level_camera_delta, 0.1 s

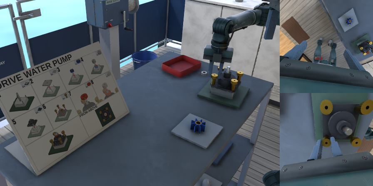R 318 547 1029, 0 100 0, 94 0 -33, 26. L 335 242 614, 0 100 0, -9 0 100, 110. Base. Camera 1510, 0 53 85, 100 -1 0

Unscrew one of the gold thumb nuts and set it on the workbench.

R500500500500463500490 B500500500
